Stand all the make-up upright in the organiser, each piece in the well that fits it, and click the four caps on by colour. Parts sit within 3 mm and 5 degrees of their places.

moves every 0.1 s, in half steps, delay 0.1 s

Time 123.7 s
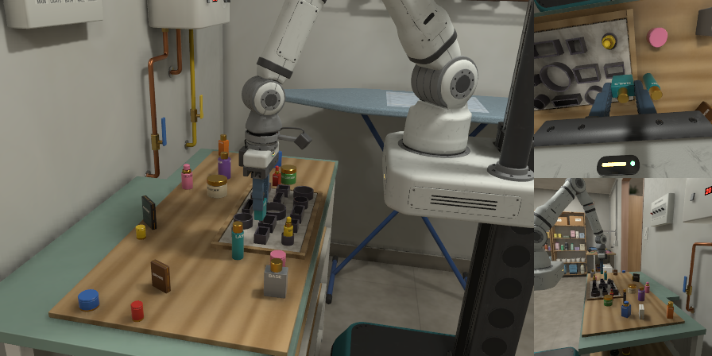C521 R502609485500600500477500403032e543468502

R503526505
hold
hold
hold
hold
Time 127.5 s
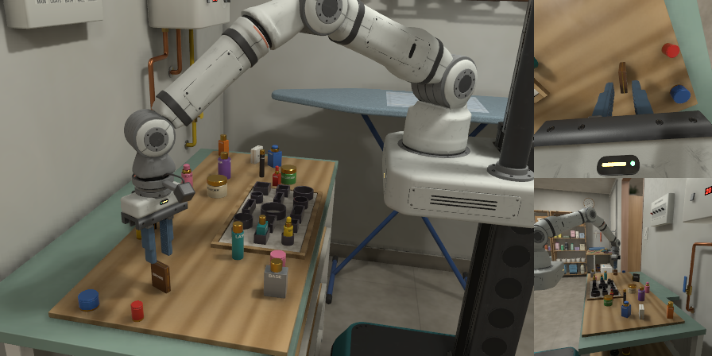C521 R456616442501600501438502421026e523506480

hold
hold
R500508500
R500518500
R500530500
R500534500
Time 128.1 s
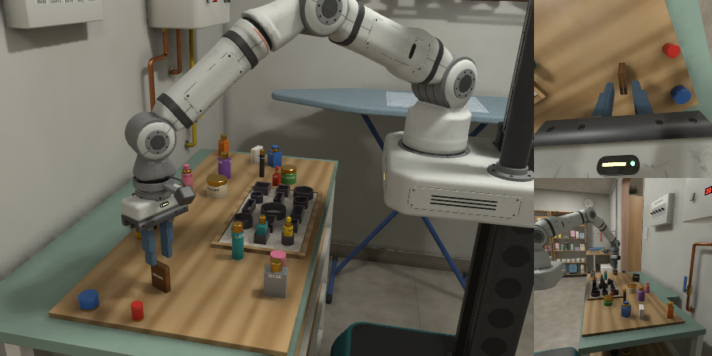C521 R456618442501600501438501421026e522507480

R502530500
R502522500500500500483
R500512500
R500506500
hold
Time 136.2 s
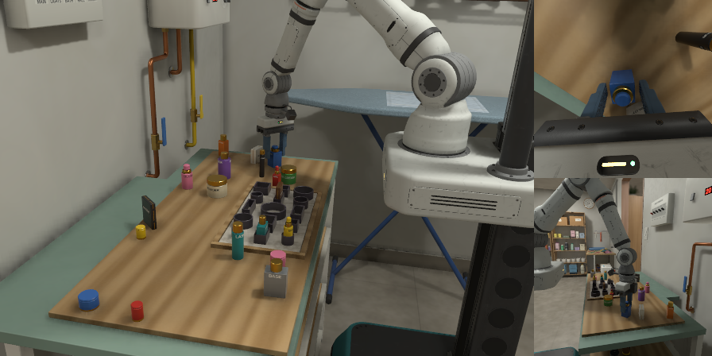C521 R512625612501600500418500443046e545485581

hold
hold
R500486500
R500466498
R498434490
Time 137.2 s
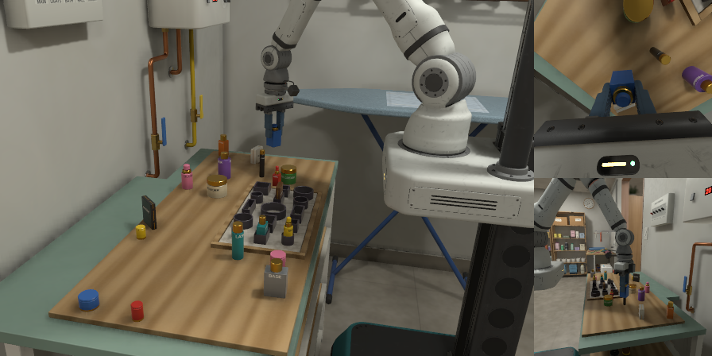C521 R510604602501600500426501433032e552471569

R484478397498460498500
R483490395498460498500
R483500395500462500500
R482506398500462500500
R482516398498460500500
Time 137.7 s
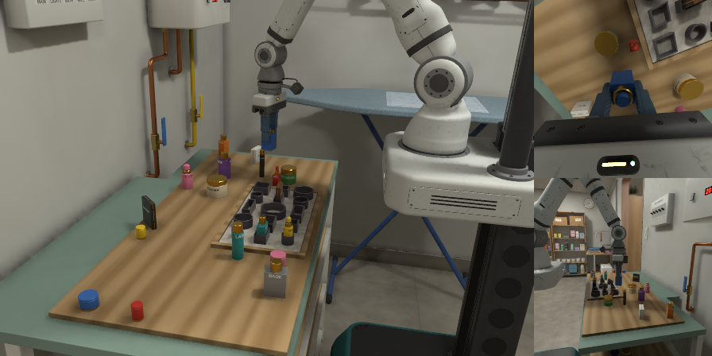C521 R506600576501600500453501412032e552464554

R483528401498462500500
R488548415498470500500
R490560433500478500500
R493560460500488500500
R496544482
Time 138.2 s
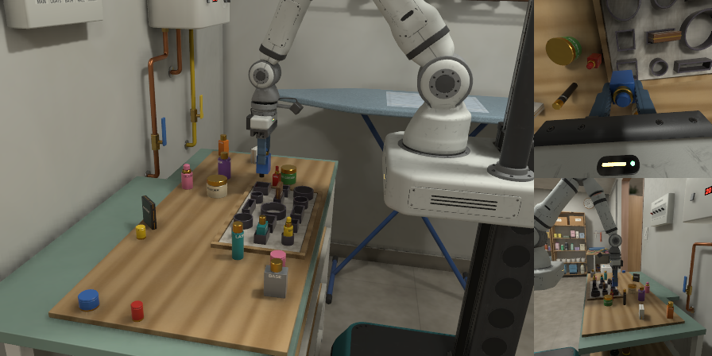C521 R503611555501600500478501402032e543467544

R499522496
hold
R500500500
hold
hold
R500510500
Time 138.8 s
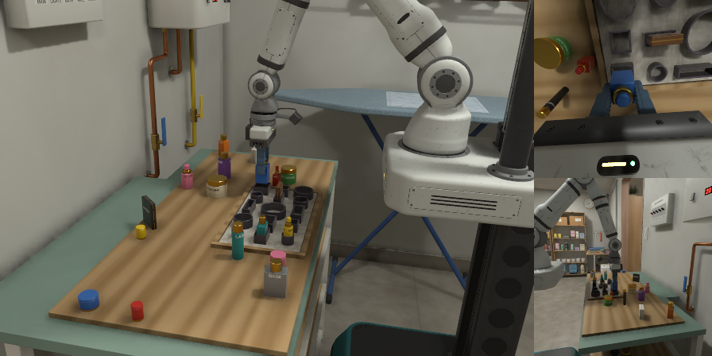C521 R502615554501600500479500402032e538471544

R500520500
R500530500
R500530500
R502528500
R500520500500500500509
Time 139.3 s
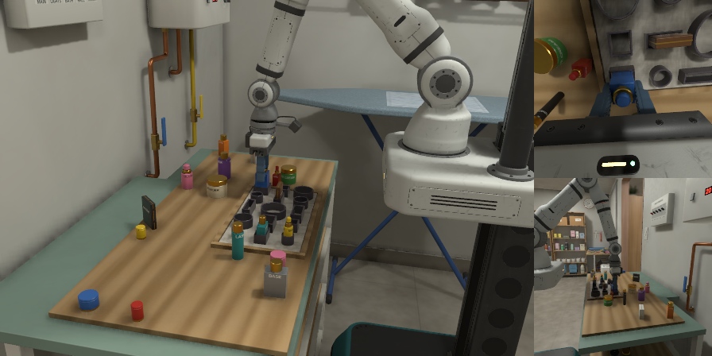C521 R502621554501600500479500402032e535474545

R500510500
hold
R500500500
hold
hold
R500486500
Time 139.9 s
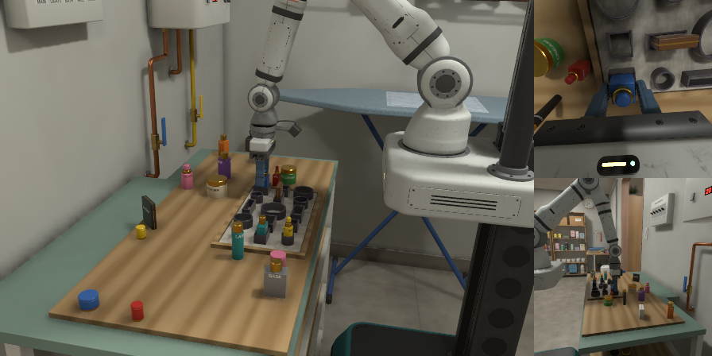C521 R503623554501600500479500402041e533476545

R500468500
R498442502
R498428511
R489434533500504500500
R478456558500508500500
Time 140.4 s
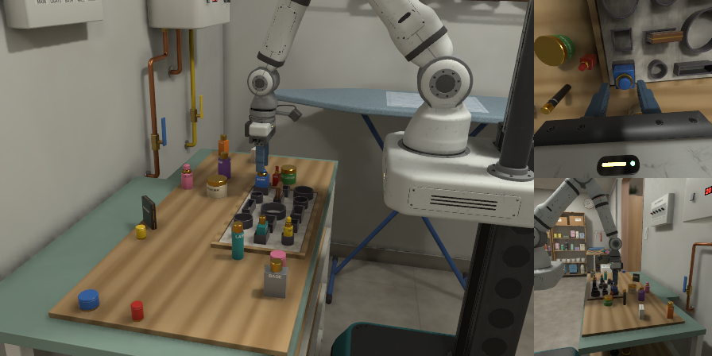C521 R502611555501600500479500402041e540470544

R467480583500512500500
R462496596500516500500
R461502603500516500500
R459504603500516500500
R459502603500516500500
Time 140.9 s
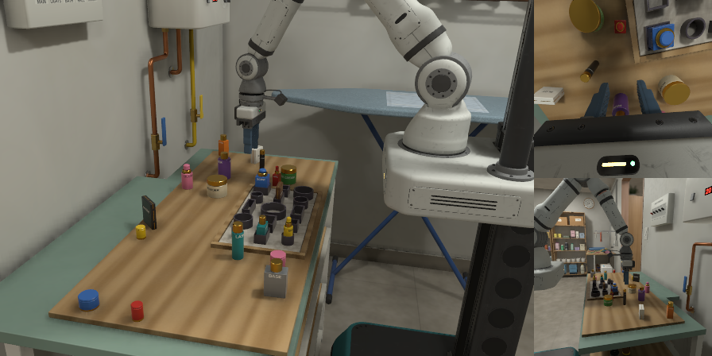C521 R493608577501600500467500406041e541471554

R459502603500516500500
R461502603500516500500
R461502603502516500500
R459502603502514500500
R459502603502514502500
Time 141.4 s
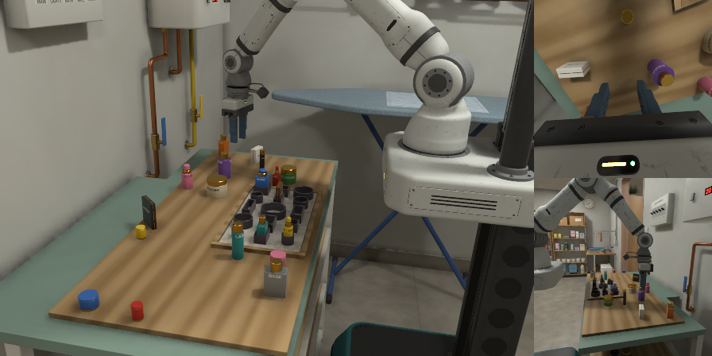C521 R482609603501600499454500411041e537482567

R459504603500516502500
R460504601500516500500
R462506596500514500500
R466508587502512500500
R476512560502510502500
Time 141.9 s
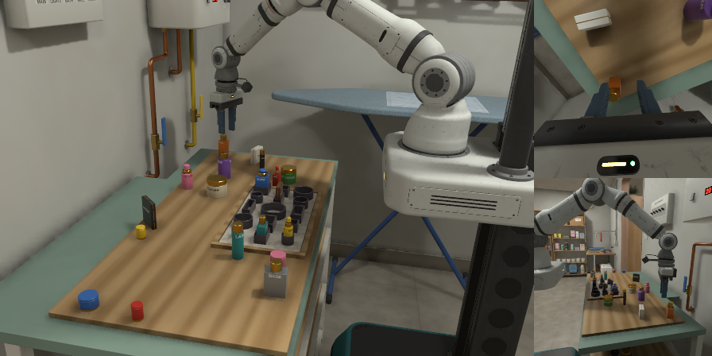C521 R472610628501600499443500418041e533498580

R487512534
R494508511
hold
R500500500500500500500
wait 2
R500514500
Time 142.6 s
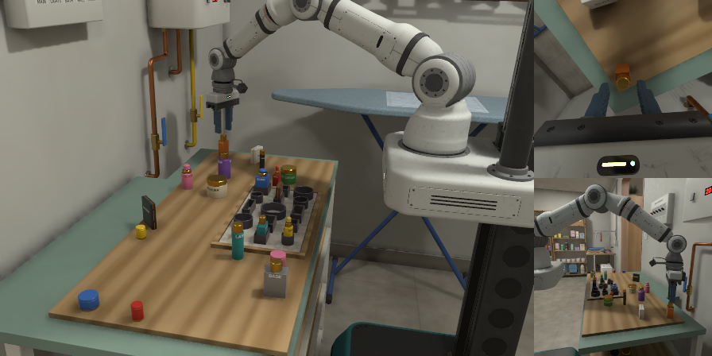C521 R469612635501600500440500420041e532506584

R500530500500498500500
R500548500
R500554500
R500546500
R500532500500500500481
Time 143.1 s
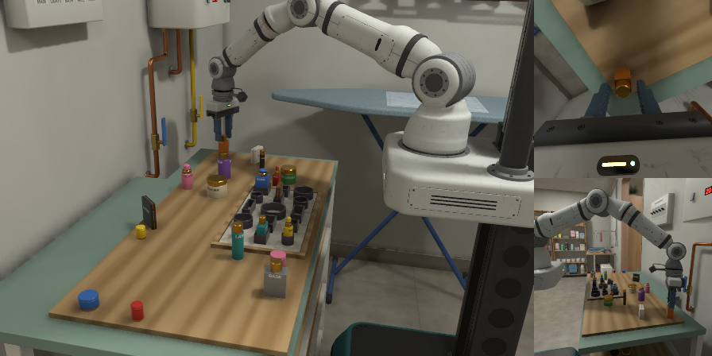C521 R469620635501600500441500419041e530511586

R500516500
hold
R500500500
hold
hold
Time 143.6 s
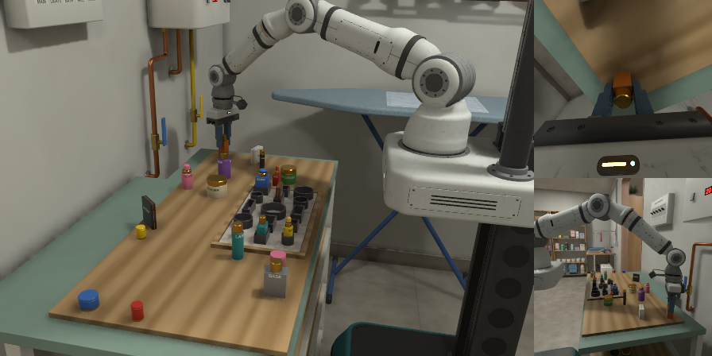C521 R469625635501600500441500419025e529515586

R502484498
R503464493
R511434477500498502500
R525420456500494500500
R539420432500490500500
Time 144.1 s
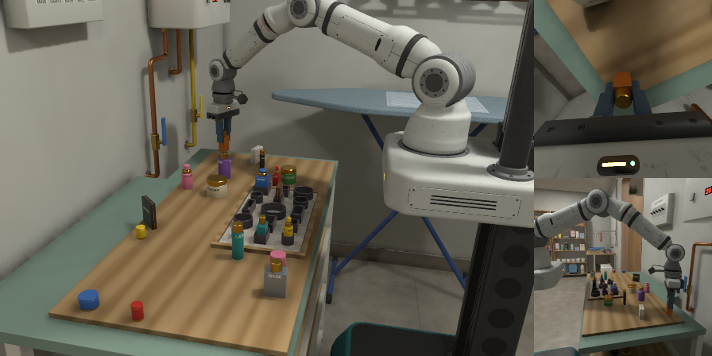C521 R470619633501600500441500419024e531508585

R547438414500486500500
R553456405500486500500
R556468398500486498500
R556476398500486498500
R555482396498484498500
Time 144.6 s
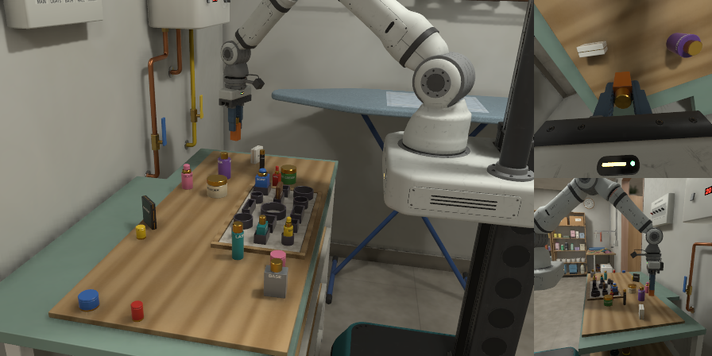C521 R482604612501600500451501413024e539483572

R557486396498484500500
R559488395500484500500
R559488395500486498500
R557490396500486498500
R555494396498484498500
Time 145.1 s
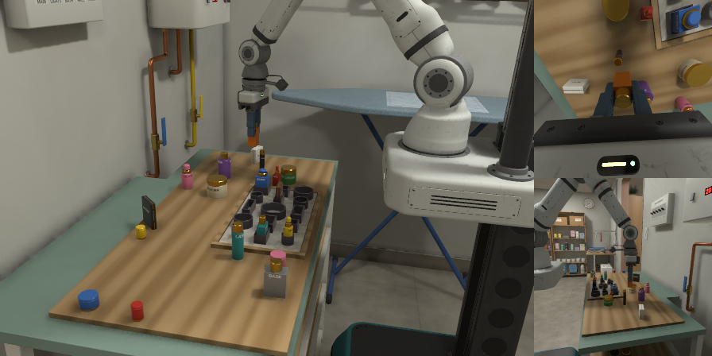C521 R497600586501600500463501407024e547468557

R557500396498484500500
R557510396498484500500
R554524400500486498500
R547548414500488498500
R537566433
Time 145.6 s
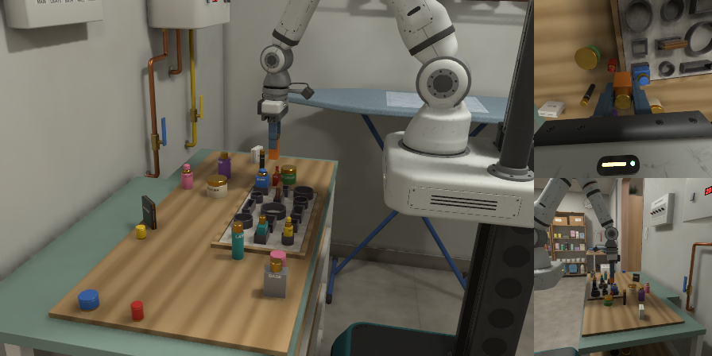C521 R511601560501600500476500403024e553460545

R522564460498496500500
R508548482
R501526496
hold
hold
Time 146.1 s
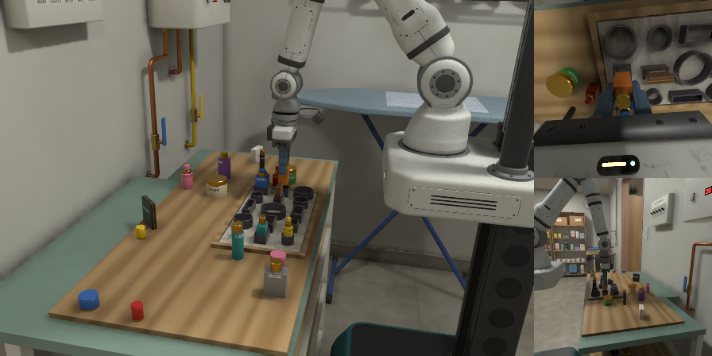C521 R516614550501600500479500402024e543466543

hold
hold
R500508502
R500518502
R500530500
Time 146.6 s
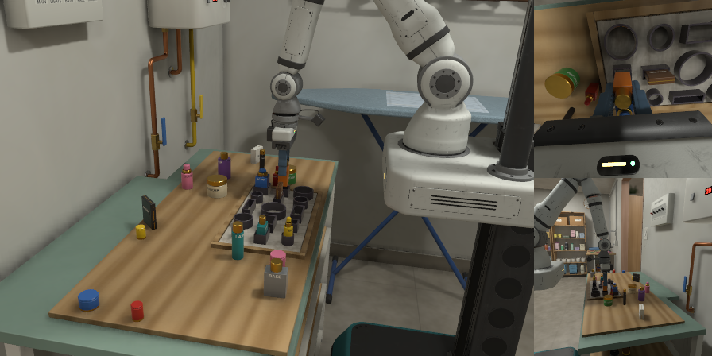C521 R517615550501600500479500402024e543467543

R500532500
R500528500
R500520500500500500509
R500512500
hold
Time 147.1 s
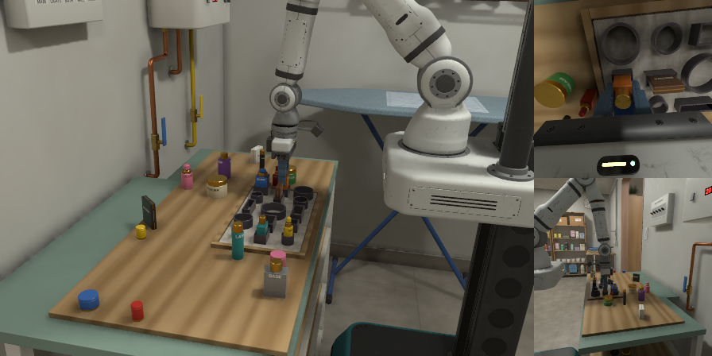C521 R516622550501600499479500402024e537472545

hold
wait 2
R502484500
R500466500
R500440500
R500424502
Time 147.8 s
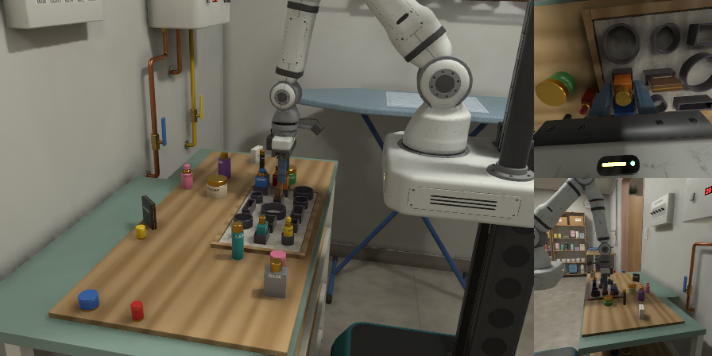C521 R516619550501600499479500402033e539470544

R502430510500498500500
R503450524500494500527
R505474552500486500500
R507488578500480500500
R514496595500476502500
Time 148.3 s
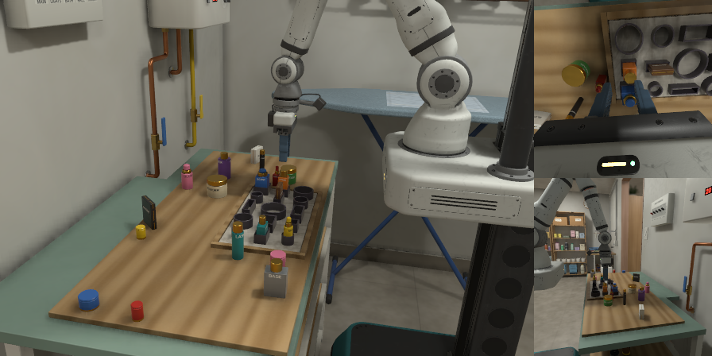C521 R517605555501600500484500401037e552461544

R519500598502474502500
R520506582502478502500
R515514560502484500500
R510538535
R504560518502496500500
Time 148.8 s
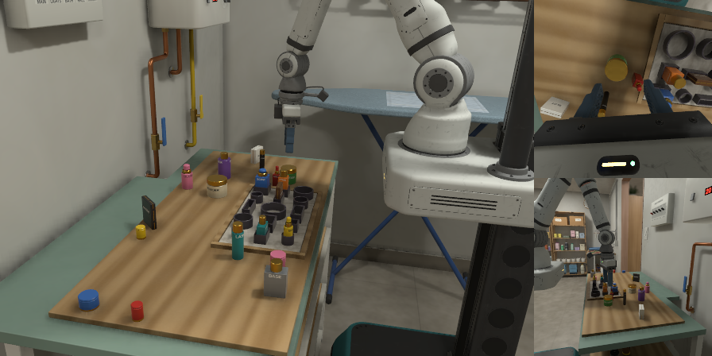C521 R521606576500600500503500400060e555463556

R501560504
R500544500
R502522498
R502508500
hold
